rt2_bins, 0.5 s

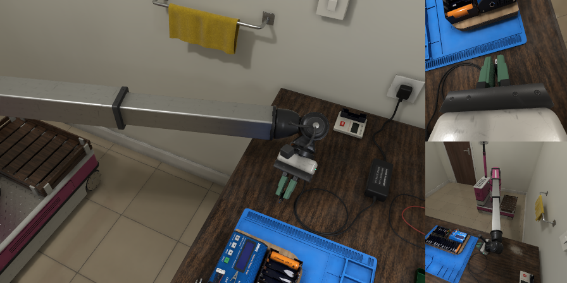R 181 -1245 818, -79 7 -61, 9 100 -1, 9. Camera -359 -1309 1568, 61 30 -73, 44 -90 0

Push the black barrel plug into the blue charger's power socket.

0 62 141 126 128 129 143 255
